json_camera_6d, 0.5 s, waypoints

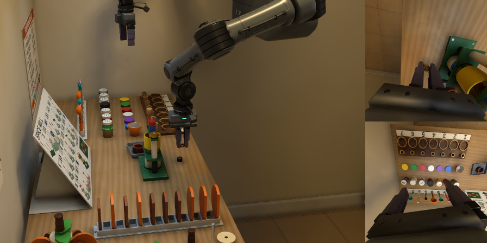R -240 -353 2123, -1 92 40, 41 37 -83, 94. L -1 79 1760, -2 92 40, -98 6 -18, 17. Base. Camera 868, 1 -92 -40
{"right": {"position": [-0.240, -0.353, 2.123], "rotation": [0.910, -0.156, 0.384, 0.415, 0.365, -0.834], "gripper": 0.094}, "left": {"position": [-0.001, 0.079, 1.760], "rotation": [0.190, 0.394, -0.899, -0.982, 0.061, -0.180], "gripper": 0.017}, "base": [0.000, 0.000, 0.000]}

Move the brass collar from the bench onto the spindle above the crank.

{"right": {"position": [-0.240, -0.353, 2.122], "rotation": [0.910, -0.157, 0.384, 0.415, 0.365, -0.833], "gripper": 0.094}, "left": {"position": [-0.019, -0.027, 1.710], "rotation": [0.190, 0.395, -0.899, -0.982, 0.064, -0.180], "gripper": 0.000}, "base": [0.000, 0.001, 0.000]}
